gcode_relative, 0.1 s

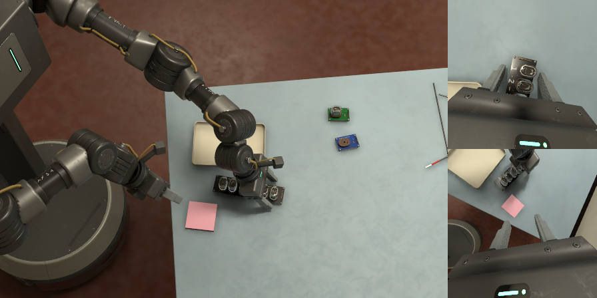R 608 13 215, 44 27 -86, 89 -22 39, 50. L 783 210 20, 45 16 -88, 33 -94 0, 68. Camera 1062 -454 1783, -23 36 -90, 86 51 -1

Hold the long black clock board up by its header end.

T2 G91 G1 X4.1 Y1.4 Z-1.2
